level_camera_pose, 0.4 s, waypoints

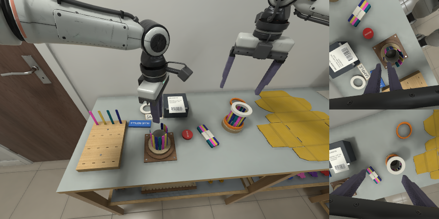R 272 274 381, 0 100 0, 93 0 -36, 108. L -26 348 303, 1 100 0, -29 0 -96, 18. Base. Camera 1321, 0 72 70, 100 0 0
R568569345500600500593500464108 L494587326501600500471500404018 B500500500

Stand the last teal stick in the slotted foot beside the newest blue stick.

R568568345 L460583336500600500494500400018
